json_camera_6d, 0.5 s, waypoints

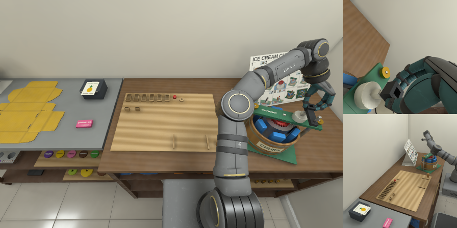R 527 -30 574, -6 79 61, 95 24 -22, 21, tips 12 22 104, 20 56 105, 5 56 105. Base. Head 0 52. Camera 1543, 0 -61 -79
{"arm": {"position": [0.527, -0.030, 0.574], "rotation": [0.317, -0.567, 0.760, 0.947, 0.240, -0.215], "gripper": 0.021, "thumb": [0.012, 0.022, 0.104], "index": [0.020, 0.056, 0.105], "middle": [0.005, 0.056, 0.105]}, "base": [0.000, 0.000, 0.000], "head": [-0.001, 0.909]}

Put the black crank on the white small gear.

{"arm": {"position": [0.528, -0.027, 0.578], "rotation": [0.325, -0.566, 0.758, 0.944, 0.247, -0.221], "gripper": 0.007, "thumb": [0.015, 0.043, 0.098], "index": [0.019, 0.045, 0.102], "middle": [0.005, 0.047, 0.102]}, "base": [0.000, 0.000, 0.001], "head": [-0.003, 0.908]}
